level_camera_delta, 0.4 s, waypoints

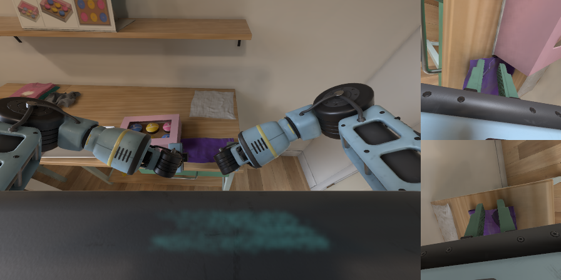R 124 548 352, 34 72 61, -1 65 -76, 23. L -133 547 346, 0 76 65, -2 -65 76, 24. Base. Head 0 52. Camera 574, 0 79 62, 100 0 0

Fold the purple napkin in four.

R501496486499500500501 L500493488500500500500 B500500500 E500500
